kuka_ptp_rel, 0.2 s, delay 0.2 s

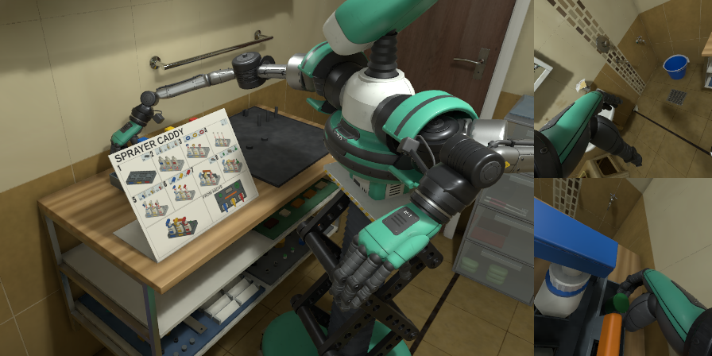R joints 74 63 -87 53 114 -42 -38, 579 -509 71, -2 0 -100, 96 27 -2, 31, tips 16 22 124, 24 68 126, 6 68 125, -10 42 56, -22 42 51. L joints 75 132 -56 132 109 -59 6, 301 438 335, -1 0 -100, -100 0 1, 96, tips 15 12 123, 21 -106 124, 4 -106 125, -12 -107 122, -28 -104 102. Torso joints 295. Base. Camera 635 823 797, -33 -79 -52, -93 36 4

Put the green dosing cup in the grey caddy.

R: PTP_REL {A1 -1.20, A2 -0.37, A3 0.65, A4 -0.80, A5 1.19, A6 0.41, A7 -1.40}
R: GRIP(16.0)
L: PTP_REL {A1 -0.04, A2 -0.07, A3 -0.06, A4 -0.11, A5 -0.02, A6 0.03, A7 -0.06}
